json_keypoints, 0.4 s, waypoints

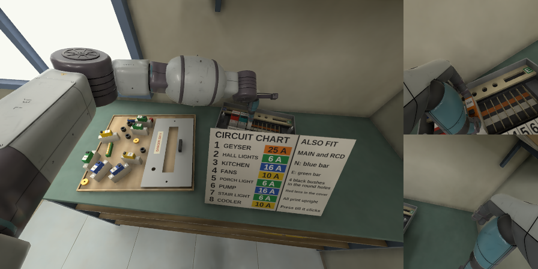R 470 -547 409, 0 0 -100, 87 -49 0, 119, tips 21 -14 152, 30 130 154, 6 130 155. L 745 -208 102, -5 -20 -98, -97 25 0, 24, tips 21 -28 153, 22 -87 154, 9 -56 78. Base. Head 3 52. Camera 197 4 624, 62 3 -79, 5 -100 0
{"right": {"points": [470.2, -547.2, 529.4, 409.8, -512.7, 409.4, 530.6, -581.4, 409.4], "thumb": [21.3, -13.6, 151.9], "index": [29.9, 129.6, 153.6], "middle": [5.8, 130.3, 154.5]}, "left": {"points": [751.5, -184.1, 219.8, 723.8, -203.1, 102.5, 766.2, -213.9, 102.5], "thumb": [21.2, -27.7, 152.6], "index": [22.2, -87.5, 154.5], "middle": [8.9, -56.3, 78.3]}, "base": [0.0, 0.0, 0.000], "head": [0.051, 0.903]}

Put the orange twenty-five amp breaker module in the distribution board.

{"right": {"points": [470.4, -547.5, 529.1, 410.0, -513.3, 409.0, 530.9, -581.9, 409.1], "thumb": [21.2, -13.5, 151.9], "index": [30.0, 129.5, 153.6]}, "left": {"points": [752.4, -181.9, 209.3, 732.4, -202.7, 92.0, 759.5, -209.7, 92.0], "thumb": [22.3, -42.4, 149.6], "index": [24.2, -72.2, 151.3], "middle": [8.9, -56.3, 78.2]}, "base": [0.2, -0.3, 0.000]}
